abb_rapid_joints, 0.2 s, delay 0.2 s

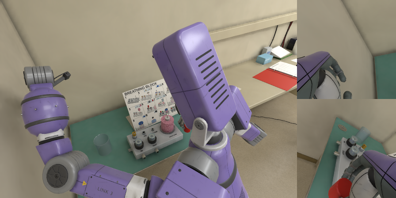R joints -28 31 50 139 80 -90 -40, 198 -327 151, -1 -1 -100, 73 68 -1, 35, tips 15 20 124, 24 71 125, 6 70 125, -11 43 55. L joints 105 24 -46 66 51 -101 27, 598 175 485, 0 0 -100, -100 1 0, 12, tips 17 -28 106, 17 -66 108, 6 -43 74, -10 -41 66. Torso joints 530. Base. Camera -41 357 910, 48 -63 -61, -82 -56 -7
T_ROB_R: MoveAbsJ [-27.9,30.6,50.0,139.2,80.3,-90.3,-39.6], vmax, fine, tool0;
T_ROB_R: g_MoveTo 35.2;
T_ROB_R: Set_thumb [15.2,20.2,124.2];
T_ROB_R: Set_index [23.8,70.6,125.5];
T_ROB_R: Set_middle [6.1,70.2,125.2];
T_ROB_R: Set_ring [-10.8,42.8,55.5];
T_ROB_L: MoveAbsJ [104.6,23.9,-46.3,66.1,51.2,-100.9,26.5], vmax, fine, tool0;
T_ROB_L: g_MoveTo 12.3;
T_ROB_L: Set_thumb [17.4,-27.5,106.1];
T_ROB_L: Set_index [17.2,-66.5,108.2];
T_ROB_L: Set_middle [6.4,-43.2,74.1];
T_ROB_L: Set_ring [-10.0,-40.5,65.6];
Set_torso [530.1];
Set_base [0.0,0.0,0.0];

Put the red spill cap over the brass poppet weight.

T_ROB_R: MoveAbsJ [-5.3,46.5,23.4,133.5,78.7,-87.6,-30.1], vmax, fine, tool0;
T_ROB_R: g_MoveTo 20.2;
T_ROB_R: Set_thumb [16.3,33.1,121.4];
T_ROB_R: Set_index [22.9,63.3,124.4];
T_ROB_R: Set_middle [6.0,64.8,123.1];
T_ROB_R: Set_ring [-10.8,42.8,55.4];
T_ROB_L: MoveAbsJ [104.5,24.0,-46.3,66.0,51.3,-100.8,26.5], vmax, fine, tool0;
T_ROB_L: Set_thumb [17.1,-27.0,106.5];
T_ROB_L: Set_index [17.7,-65.8,108.1];
T_ROB_L: Set_middle [6.4,-43.3,74.3];
T_ROB_L: Set_ring [-10.0,-40.4,65.1];
Set_base [0.0,-0.2,0.0];
